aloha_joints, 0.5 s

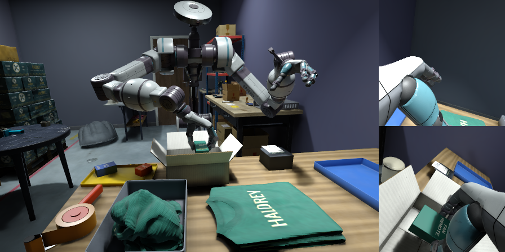R joints 71 42 -78 98 95 -57 -43, 608 -46 148, -1 2 -100, 0 100 2, 50, tips 22 22 153, 30 93 155, 5 92 154. L joints 22 39 6 126 39 -67 62, 661 310 411, 50 -58 -65, -85 -46 -25, 119, tips 21 13 152, 30 -130 154, 6 -130 154. Torso joints 561. Base. Camera 1473 -172 473, -96 8 -26, 9 100 -3
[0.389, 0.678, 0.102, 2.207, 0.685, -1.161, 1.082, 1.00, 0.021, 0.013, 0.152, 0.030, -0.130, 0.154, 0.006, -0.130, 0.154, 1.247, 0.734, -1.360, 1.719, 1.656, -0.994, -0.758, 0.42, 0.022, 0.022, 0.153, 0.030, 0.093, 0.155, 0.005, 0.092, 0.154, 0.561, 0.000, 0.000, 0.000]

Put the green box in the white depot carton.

[0.388, 0.679, 0.103, 2.207, 0.686, -1.160, 1.082, 1.00, 0.021, 0.013, 0.152, 0.030, -0.130, 0.154, 0.006, -0.130, 0.154, 1.195, 0.710, -1.384, 1.645, 1.678, -0.960, -0.882, 0.29, 0.023, 0.035, 0.151, 0.030, 0.085, 0.154, 0.006, 0.087, 0.153, 0.561, 0.000, 0.000, 0.000]
